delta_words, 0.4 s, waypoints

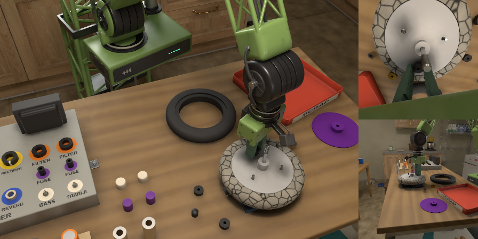R 183 704 553, 0 100 0, -70 0 -71, 21. Base. Camera 769, 0 73 68, 100 0 0

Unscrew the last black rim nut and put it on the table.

R ccw 17 close 21 B500500500
